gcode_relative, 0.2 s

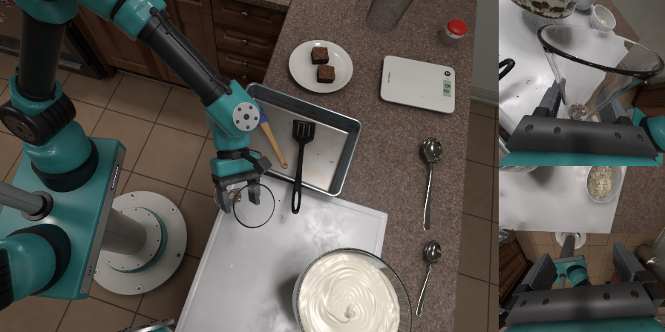R 551 -294 334, 0 0 -100, 0 -100 0, 94. L 571 16 148, 22 -81 -54, -87 -42 28, 60. Camera 600 -145 812, -2 35 -94, 100 10 1

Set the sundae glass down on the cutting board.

T2 G91 G1 X1.9 Y-30.9 Z-6.0 A-5.3 B-6.5 C2.4 S49.9
